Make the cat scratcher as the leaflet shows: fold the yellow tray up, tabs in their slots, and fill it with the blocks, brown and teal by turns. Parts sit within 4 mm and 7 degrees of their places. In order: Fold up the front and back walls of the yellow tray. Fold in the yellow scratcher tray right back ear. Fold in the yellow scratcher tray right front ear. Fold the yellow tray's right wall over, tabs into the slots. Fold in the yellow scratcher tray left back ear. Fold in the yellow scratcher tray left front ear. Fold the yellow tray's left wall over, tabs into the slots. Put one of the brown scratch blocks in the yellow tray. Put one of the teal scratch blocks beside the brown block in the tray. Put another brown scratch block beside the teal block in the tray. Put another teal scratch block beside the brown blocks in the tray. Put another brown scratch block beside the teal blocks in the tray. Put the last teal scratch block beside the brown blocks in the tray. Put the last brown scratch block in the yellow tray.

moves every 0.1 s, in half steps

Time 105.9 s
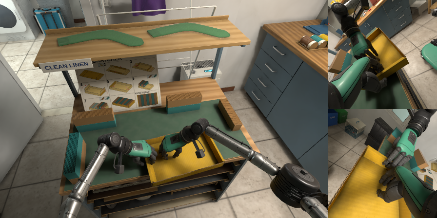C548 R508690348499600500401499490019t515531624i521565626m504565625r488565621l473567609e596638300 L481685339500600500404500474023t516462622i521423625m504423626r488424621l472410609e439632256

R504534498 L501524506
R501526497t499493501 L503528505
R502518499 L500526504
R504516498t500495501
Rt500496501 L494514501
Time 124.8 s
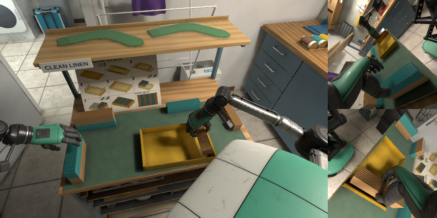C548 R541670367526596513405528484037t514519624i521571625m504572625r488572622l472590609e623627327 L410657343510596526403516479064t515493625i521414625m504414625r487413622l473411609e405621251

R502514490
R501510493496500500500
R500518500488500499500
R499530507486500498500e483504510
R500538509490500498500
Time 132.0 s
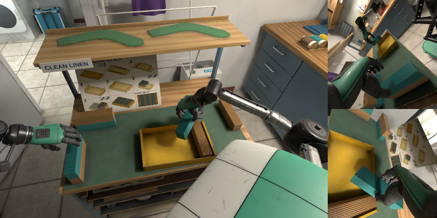C548 R527662380520598507409516537037t516519624i521571625m504571625r487570622l473567609e615625333 L410657343510596526404516479064t515493625i521414625m504414625r487413622l473411609e405621251

R511482420491424480500
R510492431492436484500
R506518451494454487500
R504542470496472491500
R502538486496486495500t498515497
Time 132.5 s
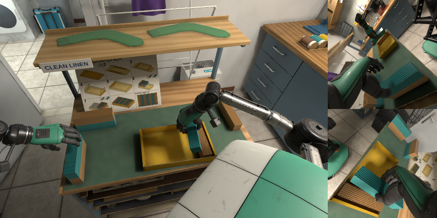C548 R530663366527595513405529490037t515519625i521571625m504571625r487570622l473567609e615625333 L409657343510596527404516479064t515493625i521414625m504414625r487413622l473411609e405621251

R500516496
hold
hold
hold
R493508499500498500500e495496503
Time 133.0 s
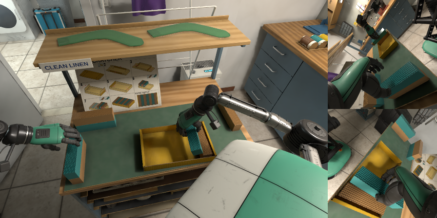C548 R530666365527595513405529487037t514519625i521571625m504571625r487571622l473567609e615626332 L410657343510596527404516479064t515493625i521414625m504414625r487413622l473411609e405621251

R487518500501496497500
R488526499501496497500
R494528496
R501520493
R504510489
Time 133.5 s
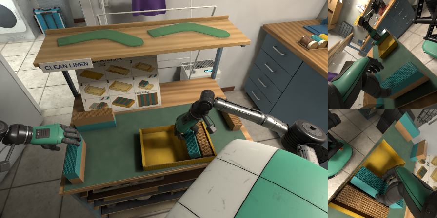C548 R528671364528595514406530485037t514519625i521571625m504571625r487571622l473567609e613627333 L409657343510596526404516479064t515493625i521414625m504414625r487413622l473411609e405621251

R503512497491500500500
R498522505484500499500
R498534510486500498500
R502540508
R511530504
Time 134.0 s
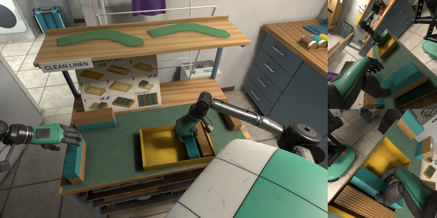C548 R528679365529595506406530483037t514519625i521571625m504571625r487571622l473567609e611630333 L409657344510596526404516479064t515493625i521414625m504414625r487413622l473411609e405621251

R517516503
R519506502
R512502501
R504504500
R498506501
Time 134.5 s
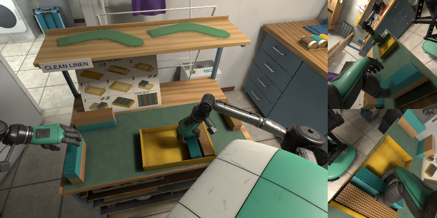C548 R531681365529595506406530483037t514519625i521571625m504571625r487571622l473567609e614631332 L410657343510596526404516479064t515493625i521414625m504414625r487413622l473411609e405621250

hold
Ri501493499
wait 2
R499500498t500508499i500496499m500498499r500499500
R499496498t499500500i499500500m500499500r500499500
R497494499t500499500i499501500m500501500r500501500l500501500
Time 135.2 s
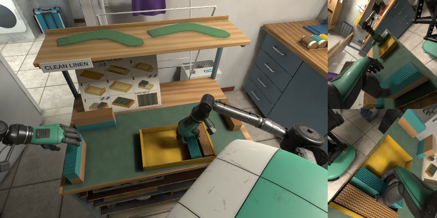C548 R531681365529595506406530483039t514517625i521571625m504571626r487571622l473567609e613631332 L410657343510596526404516479064t515493625i521414625m504414625r487413622l473411609e405621251

R496492500t500499500i500502500m500502500r500502500l500502500
R497488499t500499500i500503500m500503500r500503500l500503500
R500480500t500498500i500503500m500503500r500503500l500504500
R500456500t500493500i500508500m500509500r500510500l500513500
R506434504t501490500i500512500m500513500r500513500l500518500
